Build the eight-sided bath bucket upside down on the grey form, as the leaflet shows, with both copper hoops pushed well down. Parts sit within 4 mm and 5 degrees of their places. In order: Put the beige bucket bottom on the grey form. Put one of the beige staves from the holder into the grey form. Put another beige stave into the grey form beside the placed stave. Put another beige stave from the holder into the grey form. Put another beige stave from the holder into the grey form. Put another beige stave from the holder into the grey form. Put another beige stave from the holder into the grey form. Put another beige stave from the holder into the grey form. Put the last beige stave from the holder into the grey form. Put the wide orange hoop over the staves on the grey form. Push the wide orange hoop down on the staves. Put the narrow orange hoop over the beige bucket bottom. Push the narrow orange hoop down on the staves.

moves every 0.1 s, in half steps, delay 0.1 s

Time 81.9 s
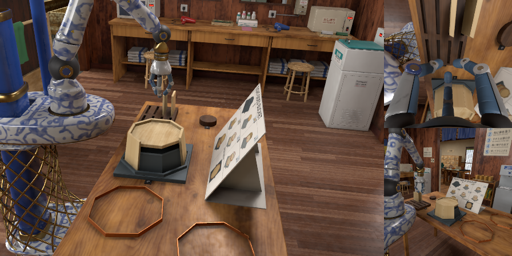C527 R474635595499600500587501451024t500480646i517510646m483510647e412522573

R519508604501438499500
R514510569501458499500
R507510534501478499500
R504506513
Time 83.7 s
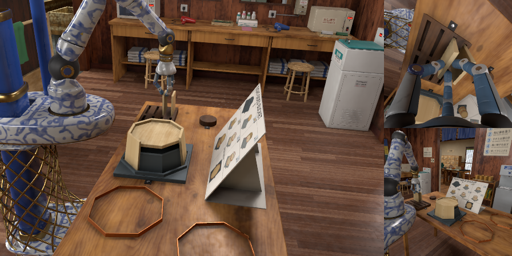C527 R478643615500600500599500489017t500484647i515509646m486508647e422529583

Rt500499500i496497500m500500499
R500502500i496497500m499500499
Rt500499499i495496499
Ri495496499
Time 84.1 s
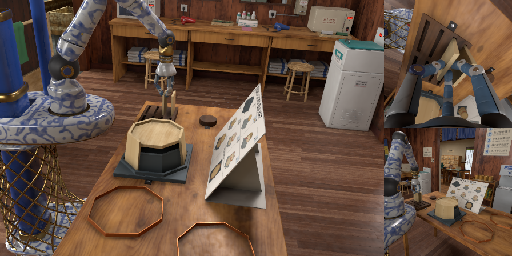C527 R478644615500600500599500489013t500484647i511507647m488508646e423529584

Ri495496500
Rt500507497i494496496m506496497
R500498500t500516492i484489487m518490489
R500490500t500524486i475484477m526485480
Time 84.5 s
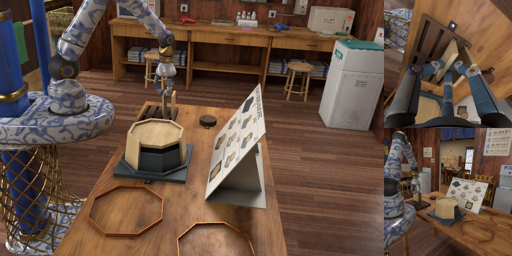C527 R478644615500600500599500489010t500484647i507505647m488507646e423529584

R500478500t500525485i477482478m523485481
R499450499m523485481
R499422499
R500398497
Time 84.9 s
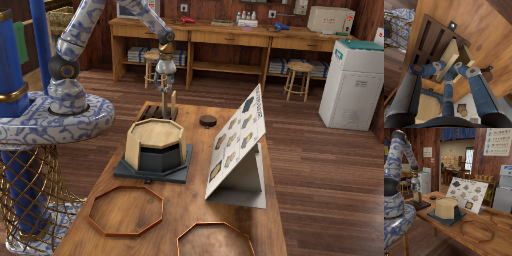C527 R478639615500600500599500489003t500486646i504505644m493505643e420527582

R500390492500502500500i478482479
R499402469500512500500
R497428440499522501500
R496460406499532501500
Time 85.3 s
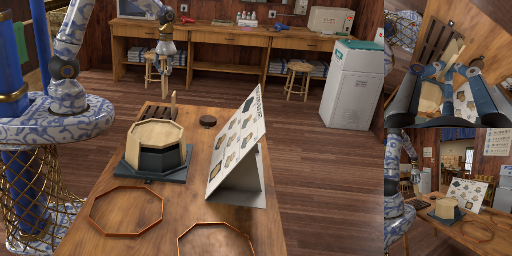C527 R478617612501600500599499485003t500486646i504505645m493505643e411522576

R495482382500540500500
R494492372500544500500
R494494372499546501500i479481479
R494496372497546500500
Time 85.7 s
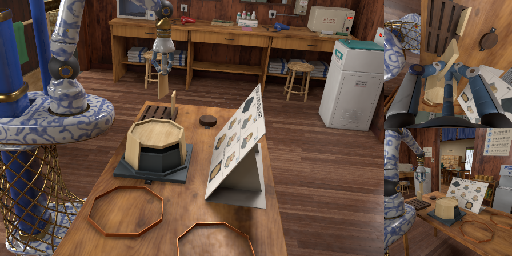C527 R477611589501600500591499459003t500486646i504505645m493505643e403518568

R495496370497544500500
R496494371499544499500
R496494371497546500500
R496496371497546500500t499524485i479480480
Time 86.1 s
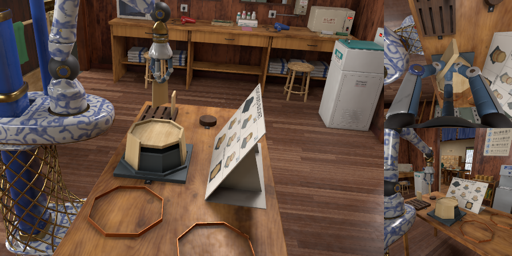C527 R475610562501600500573499431003t500486646i504505645m494505643e399517562

R494496372497544500500
R494496372497544500500
R496496371497546500500i475483477
R496496371497546500500
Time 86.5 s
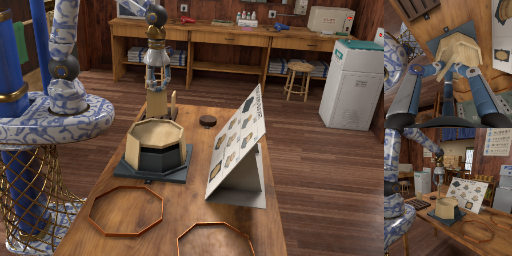C527 R474609534501600499546498411003t500486646i504505645m494505643e401518559

R496496371497544500500
R496496371497544500500t500523486
R497500372497544500500
R498510388496540498500
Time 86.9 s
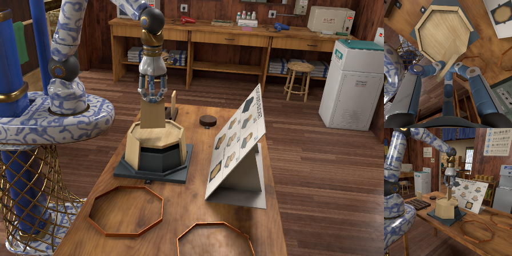C527 R473609507500600498514498401003t500486646i504505645m493505643e410520554

R497526408496534498500
R498556445497522500500
R502584479496510501500
R503594500
